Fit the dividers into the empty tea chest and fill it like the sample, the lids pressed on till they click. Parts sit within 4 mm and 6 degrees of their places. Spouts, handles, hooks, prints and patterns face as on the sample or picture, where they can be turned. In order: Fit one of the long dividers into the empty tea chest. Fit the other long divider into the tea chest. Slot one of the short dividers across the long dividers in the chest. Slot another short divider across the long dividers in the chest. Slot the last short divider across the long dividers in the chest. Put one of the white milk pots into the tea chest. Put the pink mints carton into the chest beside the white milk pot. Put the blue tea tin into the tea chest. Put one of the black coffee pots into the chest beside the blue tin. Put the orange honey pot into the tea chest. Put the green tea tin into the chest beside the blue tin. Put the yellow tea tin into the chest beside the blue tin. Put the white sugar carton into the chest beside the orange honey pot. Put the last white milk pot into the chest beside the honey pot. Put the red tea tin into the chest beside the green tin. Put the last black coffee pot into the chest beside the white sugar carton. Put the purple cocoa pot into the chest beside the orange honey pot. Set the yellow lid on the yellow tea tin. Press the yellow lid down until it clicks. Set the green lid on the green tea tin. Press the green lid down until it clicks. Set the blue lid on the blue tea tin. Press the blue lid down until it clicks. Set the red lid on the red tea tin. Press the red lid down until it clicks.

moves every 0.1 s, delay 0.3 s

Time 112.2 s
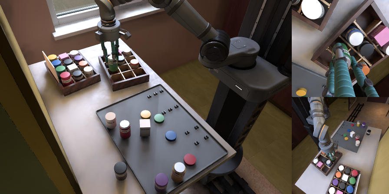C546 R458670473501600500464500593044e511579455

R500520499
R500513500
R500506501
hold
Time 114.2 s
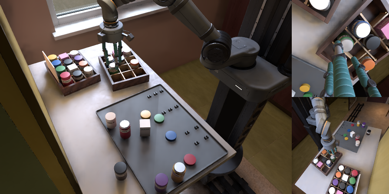C546 R462669465500600499464501593056e516575449

R525499451e522492468
R525499452e522494469
R525499451
R525499451
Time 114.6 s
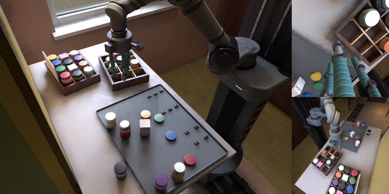C546 R472668447500600499464501593056e526568435

R525500451
R525500450
R525500451
R525500451500501499500
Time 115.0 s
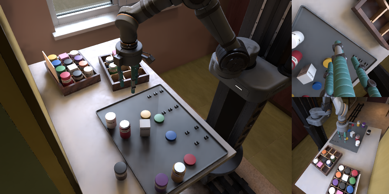C546 R483667423500600500464500593056e536565422

R525500451
R525500450
R525500451
R525500451
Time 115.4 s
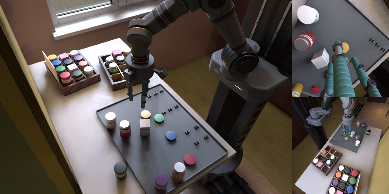C546 R494667402501600500465500594056e544563410

R524501451499500500500
R524501451
R525501451
R525502451
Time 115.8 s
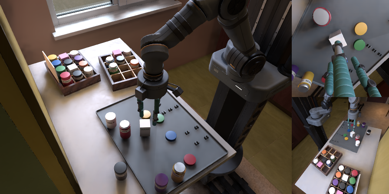C546 R504667384501600501465500594056e552563400

R525503452
R525503452
R524504453e513513474
R520506459
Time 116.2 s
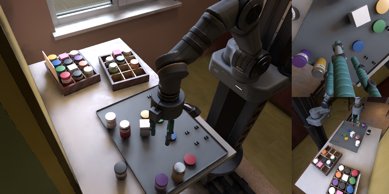C546 R516668360501600500466500594056e558565389

R514507472
R507506485
R502503495
hold
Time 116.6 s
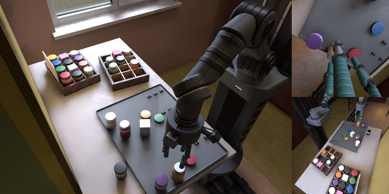C546 R525669343501600501465500594056e563570378

hold
R500500500
R500504500
R500510500
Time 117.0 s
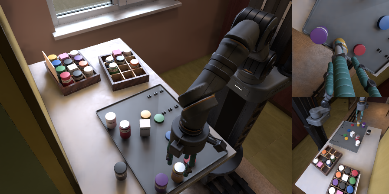C546 R528671337501600500465500594056e564572376

R499517500
R499524501
R500525500
R501519500
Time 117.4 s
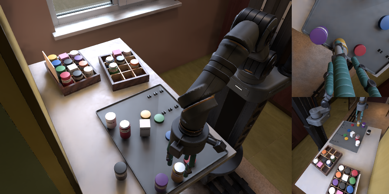C546 R528672337501600500465500594056e563572375

R500511500
R500504500500501500500
hold
hold
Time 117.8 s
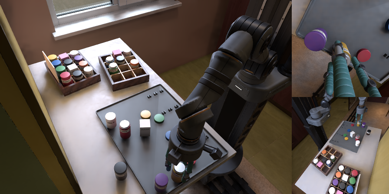C546 R528683337501600500465500594056e561576373

R500499500500500500485
hold
hold
hold
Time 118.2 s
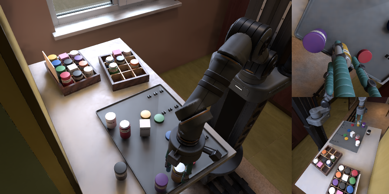C546 R528684337501600500466500594056e561577372

hold
hold
hold
hold
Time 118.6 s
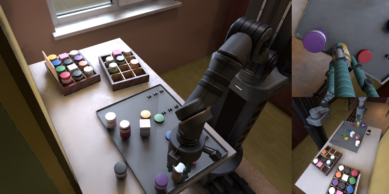C546 R528684337501600500466500594044e561577373

R500491500
R499480502
R495467510500502500500
R491460520500504500500
R485464532500507500500
R479473542500509500500
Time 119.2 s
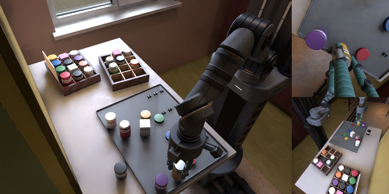C546 R527678337501600500466500594044e562575374

R476480548501510499500
R476485549501511499500
R475489550501511500500
R475491550501511500500
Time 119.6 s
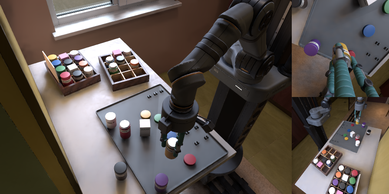C546 R520664352500600499477501597044e562566385

R475493550500511500500
R475495550500511500500
R476496550501511499500e487500520
R476496550501511499500
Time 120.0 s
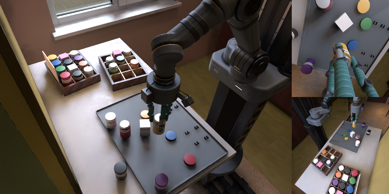C546 R509659373500600500493500600044e558562396

R475497550501511500500
R474498551501511500500
R474499550501511500500
R475500550500511501500
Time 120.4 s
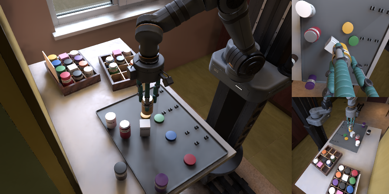C546 R499657395501600499510501600044e553561406

R475500550500511501500
R475499551500511500500
R475500551501511500500
R475501550501511500500
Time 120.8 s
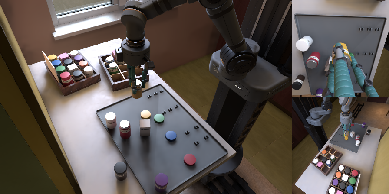C546 R489657413501600499524500597044e544562416

R475500549500510501500
R475500550500510501500
R475500551500511500500
R475501550500511500500
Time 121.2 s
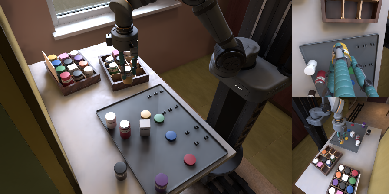C546 R479657435501600500539500592044e534565428

R475501550500511501500
R475501550500511501500
R475501550501511501500
R475501550501511501500
